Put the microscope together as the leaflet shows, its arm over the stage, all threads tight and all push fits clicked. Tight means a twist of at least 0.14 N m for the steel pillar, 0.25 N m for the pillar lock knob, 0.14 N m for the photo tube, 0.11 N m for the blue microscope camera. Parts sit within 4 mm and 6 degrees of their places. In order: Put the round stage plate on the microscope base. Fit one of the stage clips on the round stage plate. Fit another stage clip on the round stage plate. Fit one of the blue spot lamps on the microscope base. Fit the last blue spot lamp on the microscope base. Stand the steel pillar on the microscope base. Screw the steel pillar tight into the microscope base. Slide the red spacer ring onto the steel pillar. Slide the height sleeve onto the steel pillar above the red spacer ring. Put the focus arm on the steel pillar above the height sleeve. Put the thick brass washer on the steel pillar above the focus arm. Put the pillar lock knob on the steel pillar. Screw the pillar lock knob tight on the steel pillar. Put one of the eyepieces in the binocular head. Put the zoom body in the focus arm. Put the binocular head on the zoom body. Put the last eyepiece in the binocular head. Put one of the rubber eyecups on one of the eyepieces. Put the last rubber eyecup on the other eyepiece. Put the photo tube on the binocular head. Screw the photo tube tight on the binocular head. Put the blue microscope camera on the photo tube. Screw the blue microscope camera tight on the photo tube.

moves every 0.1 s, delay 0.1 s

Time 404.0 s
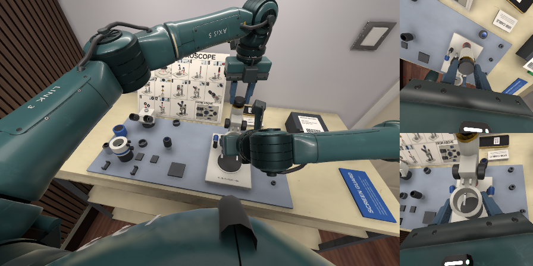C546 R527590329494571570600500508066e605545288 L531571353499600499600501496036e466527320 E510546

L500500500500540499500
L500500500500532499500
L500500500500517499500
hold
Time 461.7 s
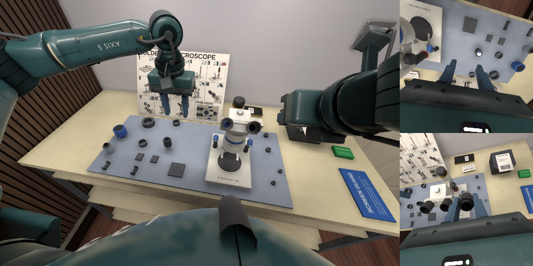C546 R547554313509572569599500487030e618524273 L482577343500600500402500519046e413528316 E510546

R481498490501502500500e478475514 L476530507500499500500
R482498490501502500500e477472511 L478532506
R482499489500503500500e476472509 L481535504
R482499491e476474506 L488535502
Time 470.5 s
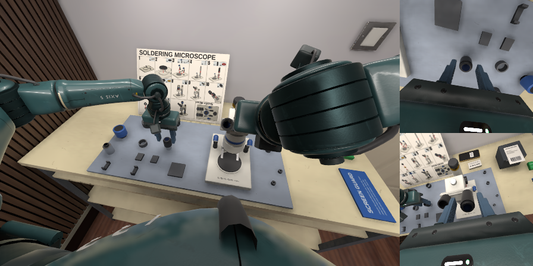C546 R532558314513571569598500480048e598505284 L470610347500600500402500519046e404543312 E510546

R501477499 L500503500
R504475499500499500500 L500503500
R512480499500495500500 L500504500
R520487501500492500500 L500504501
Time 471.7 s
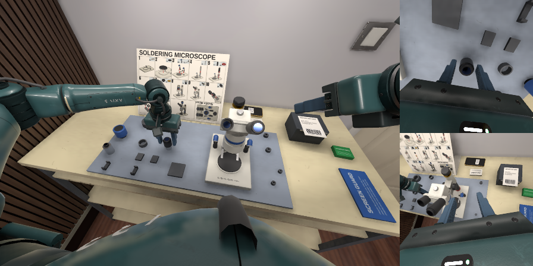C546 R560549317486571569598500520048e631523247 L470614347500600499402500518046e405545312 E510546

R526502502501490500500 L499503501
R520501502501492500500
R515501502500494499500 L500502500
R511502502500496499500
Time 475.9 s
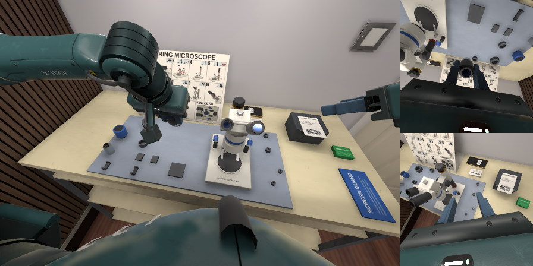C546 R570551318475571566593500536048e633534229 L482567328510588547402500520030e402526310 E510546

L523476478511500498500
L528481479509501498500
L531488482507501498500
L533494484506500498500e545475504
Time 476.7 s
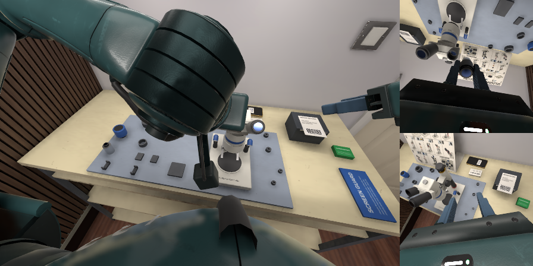C546 R572549318475571566593500536048e635532229 L508553312514573567402500520030e437503315 E510546

L517503499
L511504502501500500500
L505503502
hold
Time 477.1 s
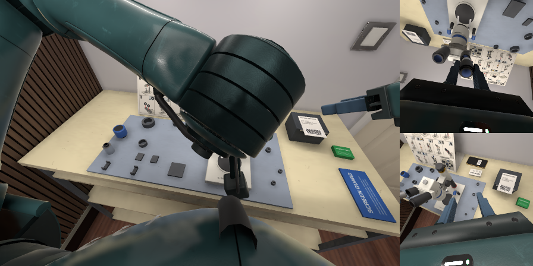C546 R572550318475571566593500536048e635533229 L515555311515571569402500521030e446503315 E510546

L500500500
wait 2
L500501501
hold
L500501502
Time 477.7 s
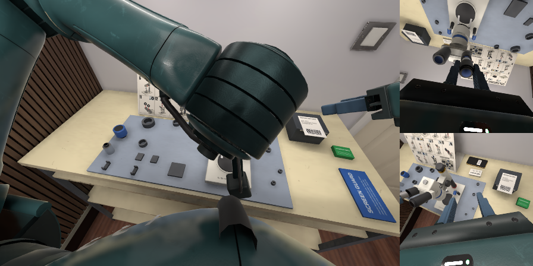C546 R572550318475571566593500536048e635533229 L516555312515571569402500521030e447503315 E510546

L500501502
L500502502
L500502501
L501502501
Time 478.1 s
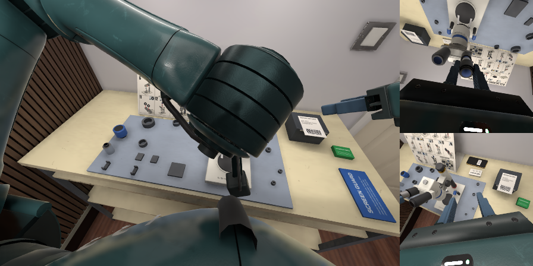C546 R572550318475571566593500536048e635533229 L516556312515571569402500521030e446504315 E510546

L501501501
L500501502
L500501502
L500502502
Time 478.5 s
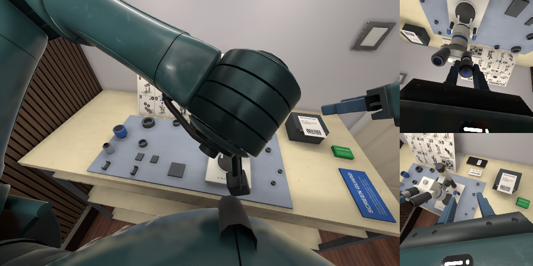C546 R572550318475571566593500536048e635533229 L516557313515571569402500521030e446504316 E510546

hold
L500501501
L501501502
L501502502
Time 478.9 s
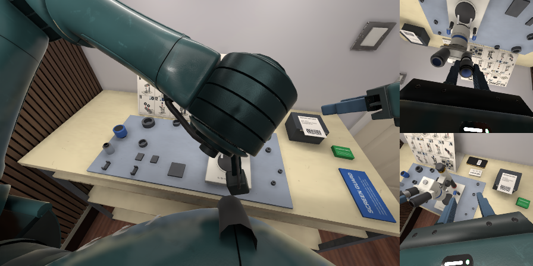C546 R572550318475571566593500536048e635533229 L516557314515571569402500521030e446504316 E510546

hold
L500501501
L500502502
L500502502
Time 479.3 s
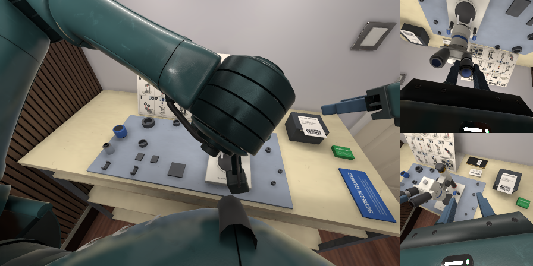C546 R572550318475571566593500536048e635533229 L516558314515571569402500521030e446505316 E510546

L500501502
L500501501
L500502501
L501502502
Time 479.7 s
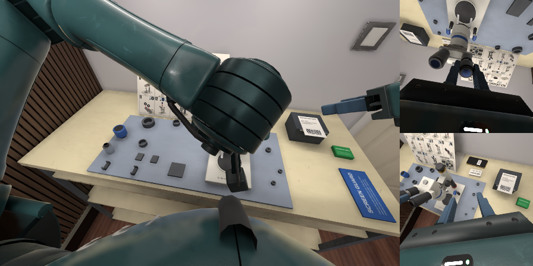C546 R572550318475571566593500536048e635533229 L516559315515571569402500521030e446505316 E510546

hold
L500501501
L500502501
L500502502
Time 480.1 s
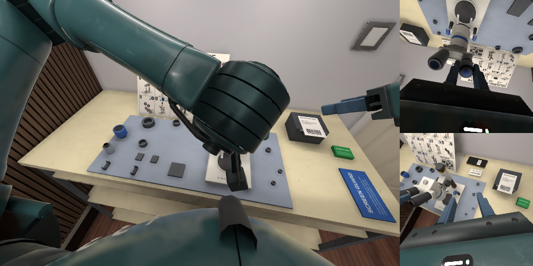C546 R572550318475571566593500536048e635533229 L517560316515571569402500521030e446506317 E510546

L500501502
L500501502
L501501501
L501501501
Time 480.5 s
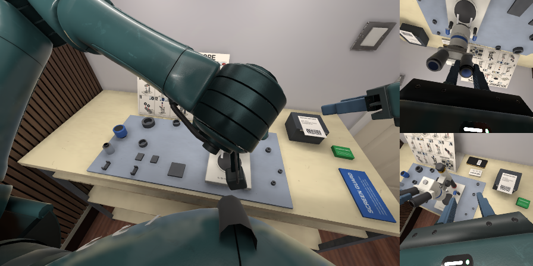C546 R572550318475571566593500536048e635533229 L517560317515571569402500521030e446507317 E510546

L500502501
L500501501
hold
hold
L500500500
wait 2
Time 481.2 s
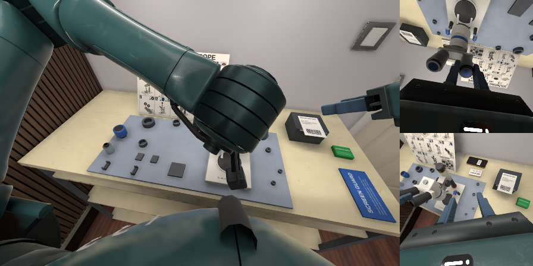C546 R572550318475571566593500536048e635533229 L517560317515571569402500521030e446507317 E510546

hold
hold
L500501501
L501502502
L501503503
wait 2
L501503504
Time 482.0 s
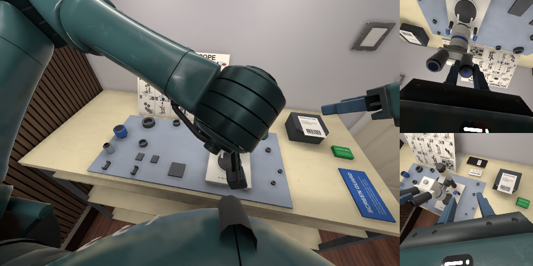C546 R572550318475571566593500536048e635533230 L517561317515571569402500521030e446507317 E510546

hold
hold
L501504504
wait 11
L500500501
hold
hold
hold
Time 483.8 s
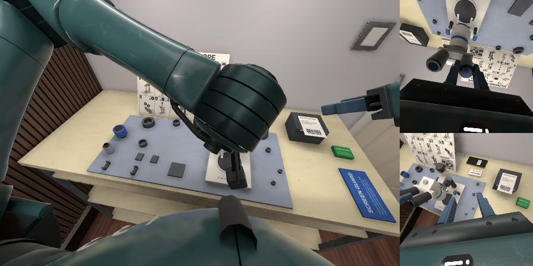C546 R572550318475571566593500536048e635533229 L517560317515571569402500521030e446507317 E510546

L501501501500500500516
hold
hold
hold
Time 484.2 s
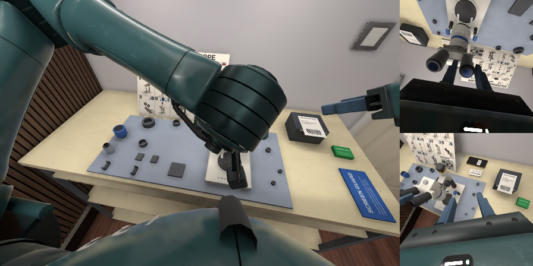C546 R572550318475571566593500536048e635533229 L517561317515571569402500521043e446507317 E510546

hold
hold
L499498498
L498495496
L497491492
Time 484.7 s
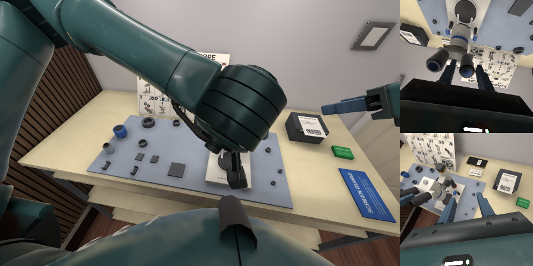C546 R572550318475571566593500536048e635533229 L517560317515571569402500521046e446507317 E510546

L497487488500500500506
L493486486e495483491
L486486488498500500500e486478488
L476490494496499500500e473487492
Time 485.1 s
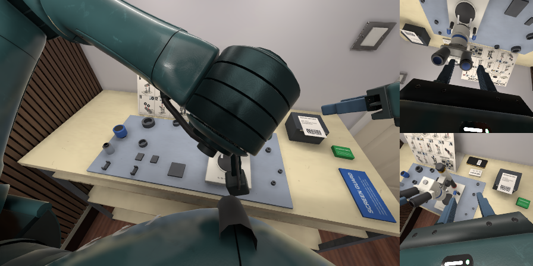C546 R572550318475571566593500536048e635533229 L515555312515571569402500521052e445502315 E510546

L468495501495499501500
L465501507494499501500
L464504509493499501500
L465508510493499502500
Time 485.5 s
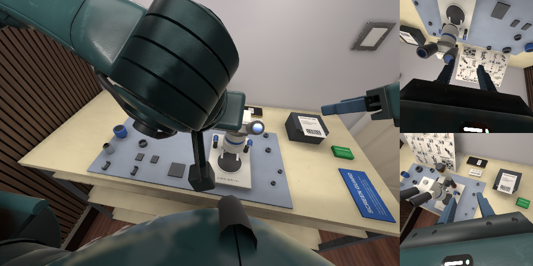C546 R570551318475571566593500536048e633534229 L501554312514576564402501520052e428502312 E510546

L467511512493499502500
L469516514492499502500
L471518516491500502500
L472520519491500502500
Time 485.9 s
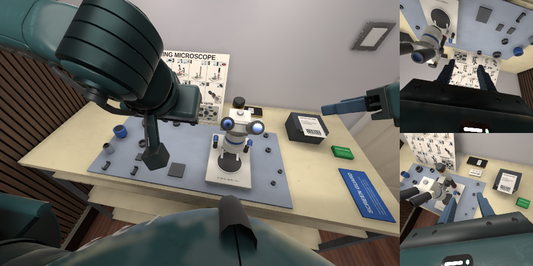C546 R570551318475571566593500536048e633534229 L486559317511583555402501518052e409512309 E510546

L474520520492500502500
L474520519492500502500
L474521518491500502500
L476523519491500502500
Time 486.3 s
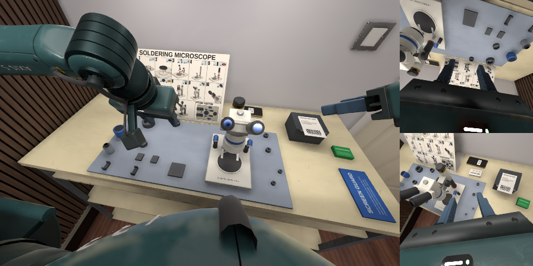C546 R570551318475571566593500536048e633534229 L474568325509590544402501519052e395522304 E510546

L478523519491500501500
L477521520492499501500
L474520521492499502500
L473521520491500502500
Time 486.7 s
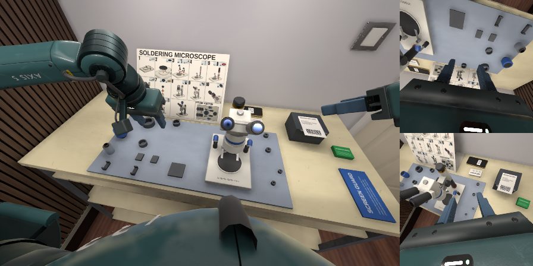C546 R570551318475571566593500536048e633534229 L464577333507595531402501518052e387530299 E510546

L473523519491500502500
L474524518492500502500
L475524518492500502500
L477523517492500502500
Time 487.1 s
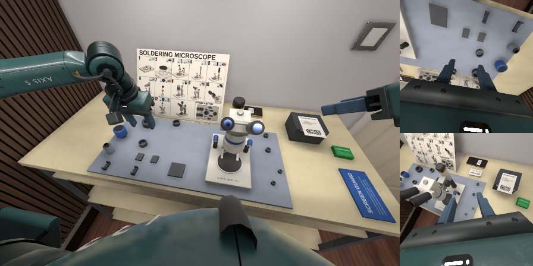C546 R570551318475571566593500536048e633534229 L452587342504598518402501518052e384534296 E510546

L480524516492500501500
L484528515493500501500
L488531513494500501500
L491532510495500501500e507507508
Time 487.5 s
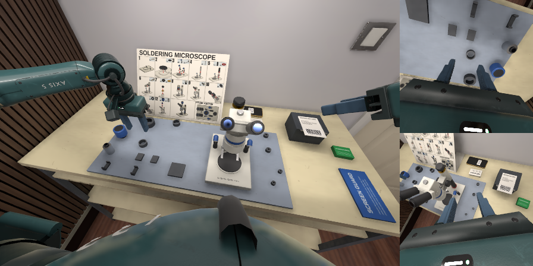C546 R570551318475571566593500536048e633534229 L444598349502600506402501518052e385538297 E510546

L494531507496500501500e507506508
L497527504
L499524502
L499518500
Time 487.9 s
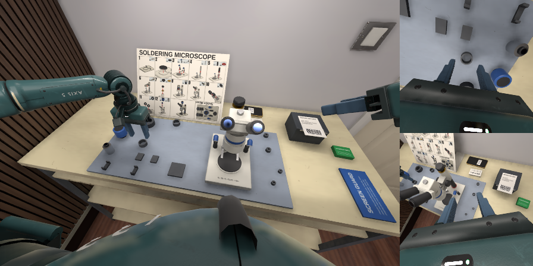C546 R572550318475571566593500536048e635533229 L443610352501600499402501518052e390540301 E510546

L499512499
L500506500
hold
hold
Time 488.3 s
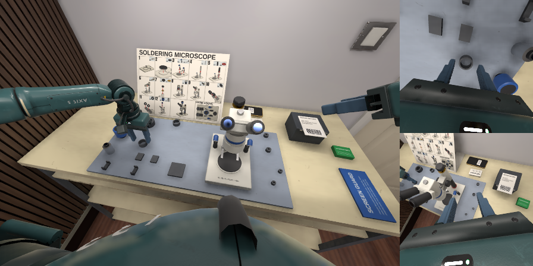C546 R572550318475571566593500536048e635533229 L443616352501600500402501518052e390542301 E510546

hold
L500501499500500500492
L500503499
L500505499
L500507500
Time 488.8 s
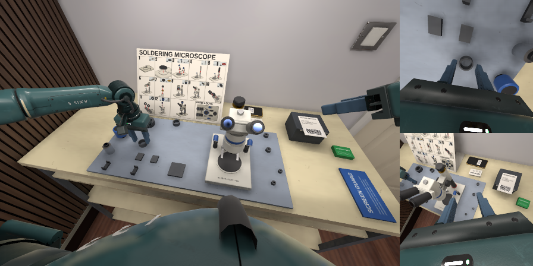C546 R572550318475571566593500536048e635533229 L443617352501600500402501518044e390542301 E510546

L500508500500500501500
L501507500
L501505501
L500504501
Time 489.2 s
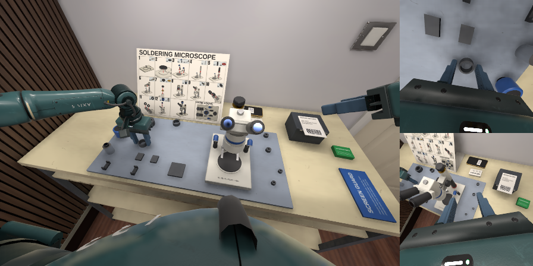C546 R572550318475571566593500536048e635533229 L443620352500600500402500518044e391544302 E510546

hold
hold
L500500499
hold
L500500500500500500460
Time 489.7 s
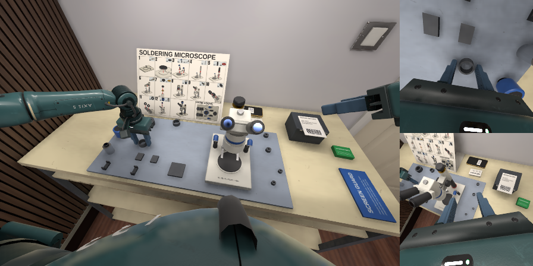C546 R572550318475571566593500536048e635533229 L443621352500600500402500518044e391544302 E510546

L500500500500500500460
L500500500500500500460
L500500500500500500466
hold
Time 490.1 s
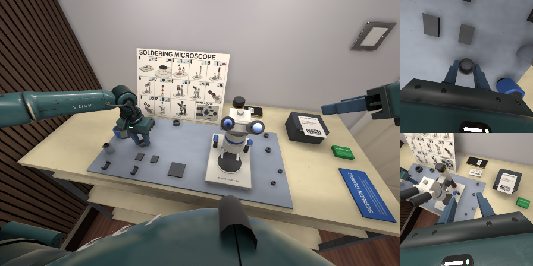C546 R572550318475571566593500536048e635533229 L443621352500600500402500518033e391544302 E510546

hold
L500495500
L500490499
L500484500
L500479502
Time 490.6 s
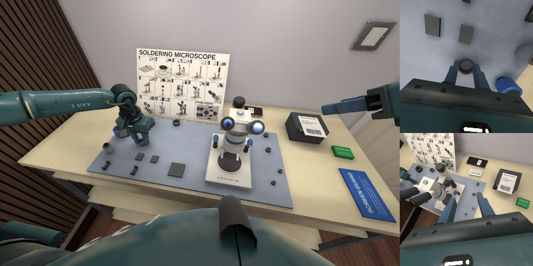C546 R572550318475571566593500536048e635533229 L443619352500600500402500518033e391543301 E510546

L501473501
L504469497501500500500
L507468492503500499500
L511468488505500499500
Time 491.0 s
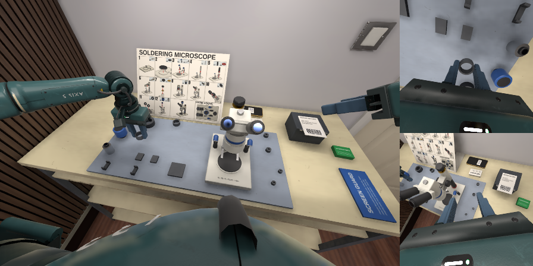C546 R572550318475571566593500536048e635533229 L443608352500600501402500518033e390540300 E510546

L516471484507500499500
L521474482509500498500e495490494
L522476481510500498500e497489495
L522476481510500498500
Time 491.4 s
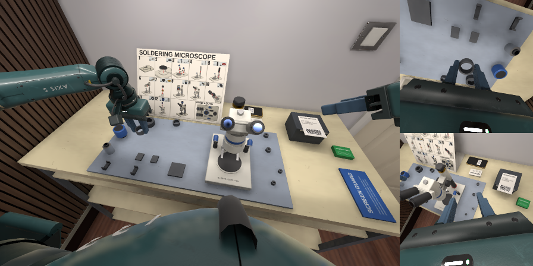C546 R572550318475571566593500536048e635532229 L450595345502599511402500518033e387536297 E510546

L523476481509500498500
L524475481510500498500
L523476480510500498500
L523475480510500498500
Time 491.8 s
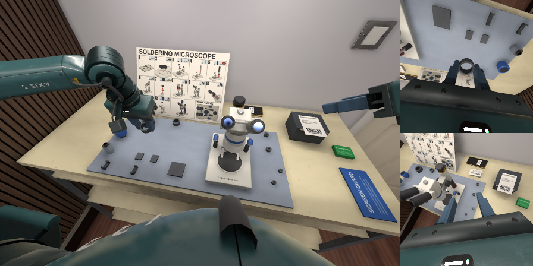C546 R572549318475571566593500536048e635532229 L460583337505596527402500518033e387531297 E510546

L524475481510500498500
L525476482510500498500
L524476482510500498500
L523475480510500498500
